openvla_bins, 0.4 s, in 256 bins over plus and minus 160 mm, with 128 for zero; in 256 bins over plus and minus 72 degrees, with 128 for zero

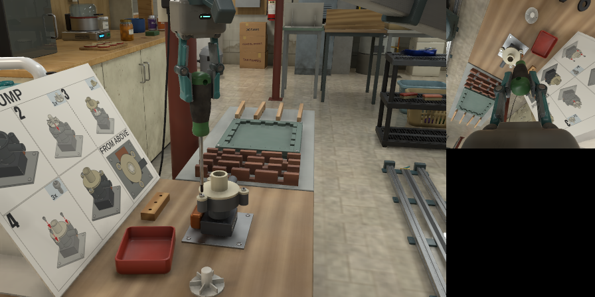R -36 -91 646, 1 94 35, -90 16 -41, 32. Base. Camera 407, 0 -94 -35

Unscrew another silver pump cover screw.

128 133 130 128 149 136 0 128 128 128
